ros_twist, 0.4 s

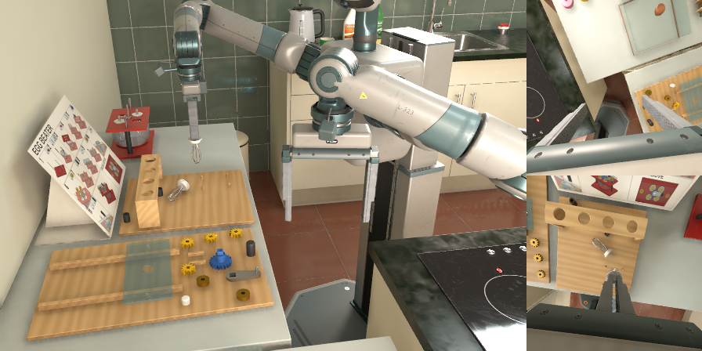R 489 -189 180, 0 0 -100, -21 -98 0, 7. L 413 475 263, 0 0 -100, 91 -42 0, 128. Base. Camera 807 1164 743, -33 -83 -46, -93 37 -1

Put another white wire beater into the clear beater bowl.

right_twist: {linear: {x: 0.080, y: -0.219, z: 0.074}, angular: {x: 0.00, y: 0.00, z: 0.00}}
right_gripper: {position: 0.000}
left_twist: {linear: {x: 0.000, y: -0.001, z: 0.000}, angular: {x: 0.00, y: 0.00, z: 0.00}}
left_gripper: {position: 0.128}
cmd_vel: {linear: {x: 0.000, y: 0.000}, angular: {z: 0.000}}
